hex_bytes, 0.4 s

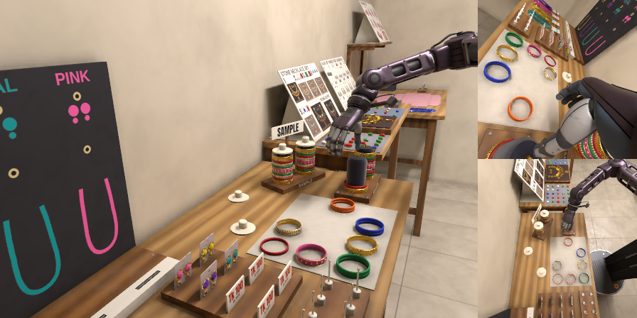R 293 301 932, 0 100 0, -82 0 -58, 73, tips 13 -4 105, 18 82 105, 3 82 105, -11 82 102, -23 82 89. Base. Camera 454, -1 32 95, 100 4 0

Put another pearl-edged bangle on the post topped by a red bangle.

86BC5A8FA80080080015C800800800800800800800800800800800800800800800800800800
